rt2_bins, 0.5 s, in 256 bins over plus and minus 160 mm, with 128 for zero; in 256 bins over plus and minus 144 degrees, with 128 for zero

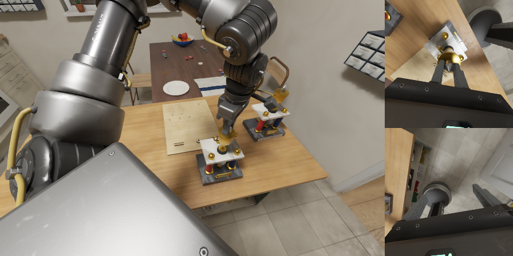R 527 -352 265, 0 0 -100, 0 -100 0, 110. L 435 175 276, 0 0 -100, -100 -4 0, 23. Base. Head 41 48. Camera 110 51 638, 51 44 -74, 65 -76 0

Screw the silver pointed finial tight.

0 128 128 128 128 128 128 0 128 128 128 128 128 93 166 128 128 128 128 128
